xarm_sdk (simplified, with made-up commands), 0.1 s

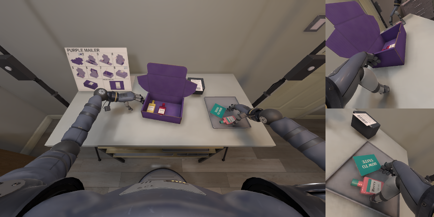R 482 -434 330, 7 7 -100, 100 1 7, 80, tips 15 -1 124, 21 93 126, 4 93 125, -13 95 122, -28 94 108. L 561 172 332, 4 -38 -93, -31 88 -37, 77, tips 15 -1 125, 21 -93 125, 4 -93 125, -12 -94 121, -28 -95 107. Base. Head 0 54. Camera 123 0 918, 58 0 -81, 0 -100 0
right.set_servo_cartesian([482.5, -433.5, 330.0, 176.1, -4.2, 90.7])
right.set_gripper_position(707)
right.move_thumb(15.0, -1.5, 124.5)
right.move_index(20.8, 93.3, 125.6)
right.move_middle(4.2, 93.5, 125.5)
right.move_ring(-12.8, 95.1, 121.8)
right.move_little(-27.6, 93.7, 107.6)
left.set_servo_cartesian([561.0, 171.6, 332.3, -158.1, -4.6, -162.6])
left.set_gripper_position(686)
left.move_thumb(14.5, -0.6, 124.5)
left.move_index(20.8, -93.1, 125.0)
left.move_middle(3.7, -93.1, 125.1)
left.move_ring(-12.2, -94.3, 121.1)
left.move_little(-27.6, -94.9, 107.1)
base.move(0.0, 0.0, 0.0)
head.move(0.0, 54.5)

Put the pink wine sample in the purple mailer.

right.set_servo_cartesian([475.2, -431.3, 342.8, 177.7, -5.2, 90.5])
right.set_gripper_position(684)
right.move_thumb(15.0, -2.5, 124.5)
right.move_index(20.8, 89.4, 125.6)
right.move_middle(4.2, 88.4, 125.5)
right.move_ring(-12.8, 90.1, 121.7)
right.move_little(-27.6, 91.6, 108.8)
left.set_servo_cartesian([561.1, 171.8, 332.3, -158.1, -4.6, -162.6])
left.move_thumb(14.2, -0.1, 124.5)
left.move_index(20.8, -93.1, 124.9)
left.move_middle(3.6, -92.8, 125.1)
left.move_little(-27.6, -95.0, 107.2)
head.move(-0.1, 54.4)
